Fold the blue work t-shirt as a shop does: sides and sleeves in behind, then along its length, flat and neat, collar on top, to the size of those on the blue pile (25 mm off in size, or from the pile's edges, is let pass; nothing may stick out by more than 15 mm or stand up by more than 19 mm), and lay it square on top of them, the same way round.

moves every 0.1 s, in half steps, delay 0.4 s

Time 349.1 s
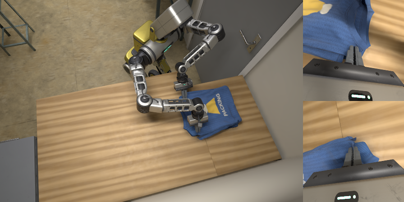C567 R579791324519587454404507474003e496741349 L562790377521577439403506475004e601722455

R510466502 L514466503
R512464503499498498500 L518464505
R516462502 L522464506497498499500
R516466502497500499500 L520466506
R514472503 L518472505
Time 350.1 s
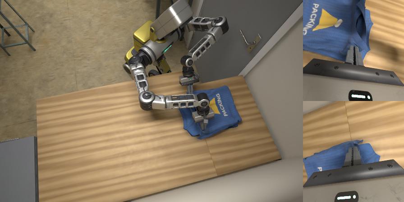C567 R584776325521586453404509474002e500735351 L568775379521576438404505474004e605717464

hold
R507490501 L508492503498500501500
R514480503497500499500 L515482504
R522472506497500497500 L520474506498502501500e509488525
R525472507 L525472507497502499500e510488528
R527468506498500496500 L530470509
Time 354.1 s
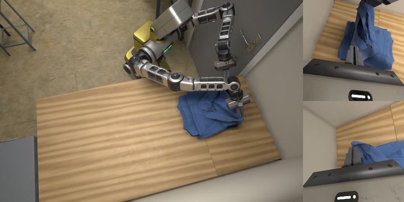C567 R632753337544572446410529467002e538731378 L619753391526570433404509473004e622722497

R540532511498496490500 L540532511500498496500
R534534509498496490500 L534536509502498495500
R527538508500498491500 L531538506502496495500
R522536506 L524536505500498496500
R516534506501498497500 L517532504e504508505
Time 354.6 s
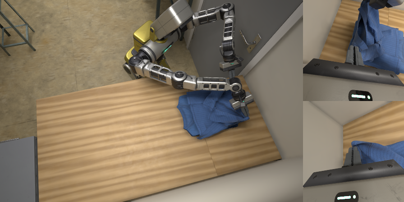C567 R643758340552567447415539464002e544736383 L630758394530569435405514471004e624725500

R511532506501498497500 L511532504499498498500
R509530500 L507528501
R507528501 L507528501501500497500
R505526502502498499500 L505524502
R503522501 L503520501
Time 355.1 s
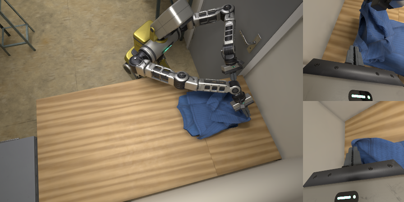C567 R649768342557564448418543463002e548742386 L637768395534569436406517470004e626730502

R501518502 L501516502
R501510502 L500510500
hold
hold
R500500500
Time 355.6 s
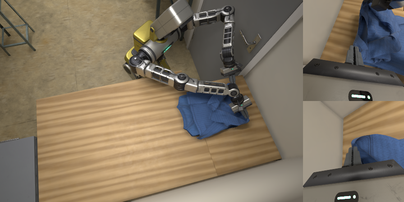C567 R650775342558564449419544462002e548746385 L638775396535568436407519469004e627733503

hold
R500500500500500500510
R504500500
R507500501502500499510
R505500502
R503500501500502500506
R503500501
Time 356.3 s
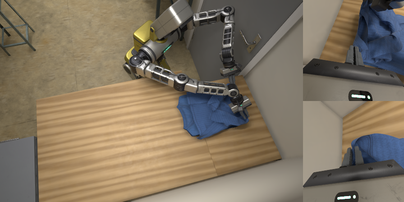C567 R651776342558564449419544462012e549747386 L638775396535568436407519469004e627733502

R503500501500500500505
R500498500
R499496498501500502504
R497488497
R495480502501500502503e507490521 L501500502
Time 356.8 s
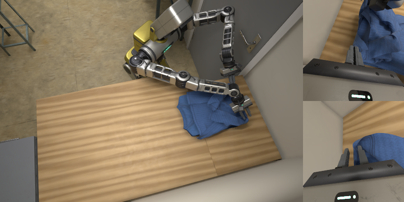C567 R652776343558564449419545463032e551748391 L638775396535568436407519469004e627733502

R490470498501502502500e500484504
R488468499502500504500e497482497
R485472496502500504500
R485474496500502504503
R481476495501502506500
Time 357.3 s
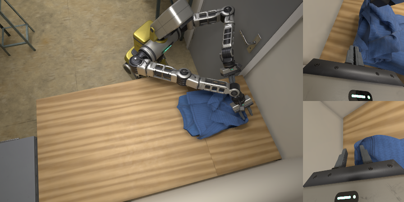C567 R651771343557565450418544464039e552746394 L638775396535568436407519469004e627733503

R471480493501502508500
R459482492502502510500
R447484488501504513500
R441484489502504514500
R435486487503504516503
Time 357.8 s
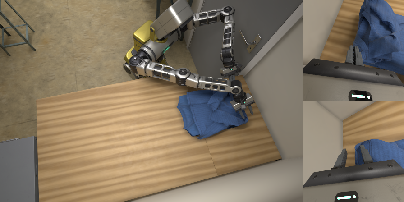C567 R646765342553568450415540465042e550742391 L638775396535568436407519469004e627733503

R430488485503504516500
R428488486503504516500
R426492486502504514500
R428494486504502514500
R432500484503502512500e451482469
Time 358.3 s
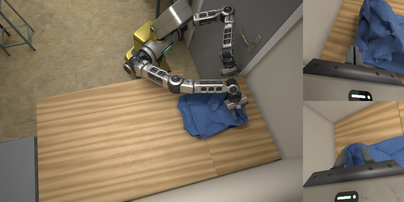C567 R631761338542575449410529468045e539735376 L638775396535568436407519469004e627733503

R434502483503502512503
R432508484505502511500
R432510484506502508500
R431516482504502509500
R431518482504502509500
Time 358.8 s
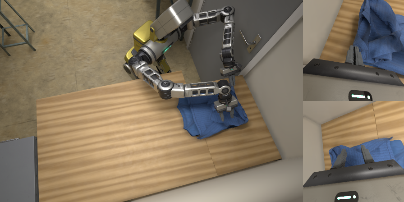C567 R610759334530581450406518471048e522729363 L638775396535568436407519469004e627733503

R428524481503502507500
R426526480505502507500
R425530478506502508500
R425534478506502508503
R423538479505500507500
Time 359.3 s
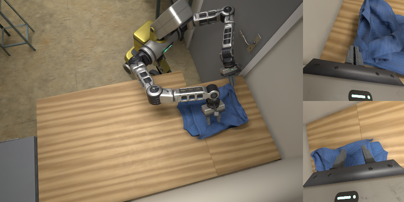C567 R592763329524584452404512473048e510729357 L638775396535568436407519469004e627733503

R428536479504500505500
R455522487
R485508496
hold
hold
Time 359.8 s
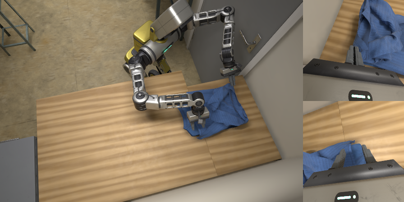C567 R570773323518588456404507475051e488735349 L638775396535568436407519469004e627733503

R504504518503500501500
R508506538505500502500
R511510550505500502500
R512514553506500504500
R511518556506500504500e519490505
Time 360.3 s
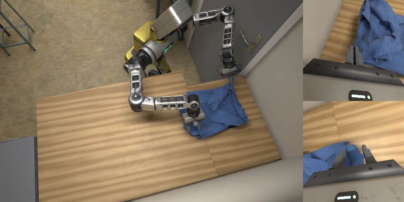C567 R568774323518588456403507475051e487736349 L638775396535568436407519469004e627733503

R512520558503500503500
R513524555503502503500
R513528549506502504500
R510530544
R510530539503500503500
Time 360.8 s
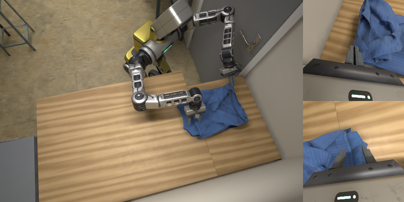C567 R571778338515591461403505475051e492734350 L638775396535568436407519469004e627733503

R509530531
R509530525503500501500
R506526519503500501500
R504522514
R503514507
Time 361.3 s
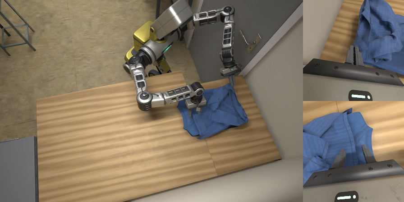C567 R574785349512592464403504476051e497735350 L638775396535568436407519469004e627733503

R501504502
hold
hold
hold
R500502500
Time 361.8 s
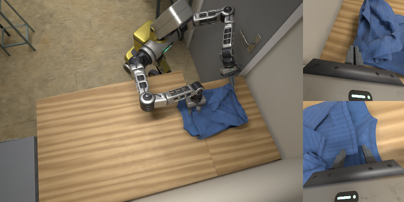C567 R575791353512593465403503476051e500738350 L638775396535568436407519469004e627733503

R500506500
R500508500
R500508500
R500508500
R500510500
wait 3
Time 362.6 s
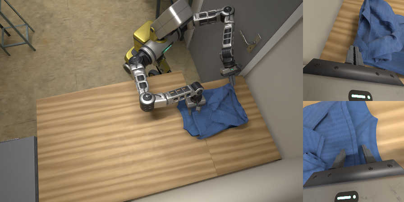C567 R575792353512593465403504476050e500738350 L638775396535568436407519469004e627733503

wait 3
R500508500501498502495
R502508499
R504508500501500502490
R504508500
R503508501501500502493
R504510500
R504510500500500504494
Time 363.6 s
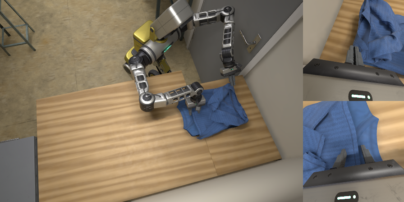C567 R576792353513593465403504476045e500738350 L638775396535568436407519469004e627733503

R505510502
R503510501501500502493
R504508500
R504508500501500502493
R507510501
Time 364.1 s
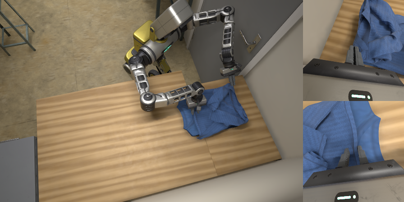C567 R577792353513593465403504476026e502738351 L638775396535568436407519469004e627733503

R504510500501500502496
R504508500
R504508500501500502495
hold
hold
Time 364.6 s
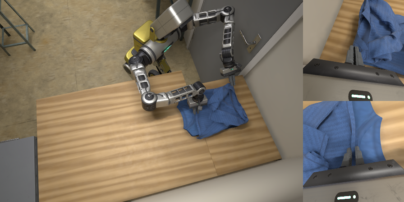C567 R578792354512593465403504476011e503738351 L638775396535568436407519469004e627733503

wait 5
R500504500
R498498501499500503500 L502502499
R497492499
R495488498 L500502500501498502500
R490488498 L500502500
R486490497 L500502500
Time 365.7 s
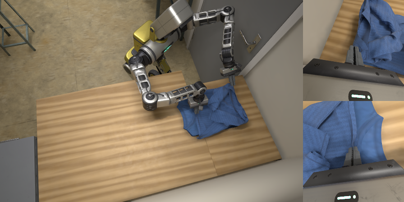C567 R579792354512593465403503476002e504738351 L638775396535568436407519469004e627733503

R481492495501500502500 L500504500
R473494492
R461496491503500501500 L497504499
R451496489503500503500 L497504499
R445498489505500502500 L497506499500502500500
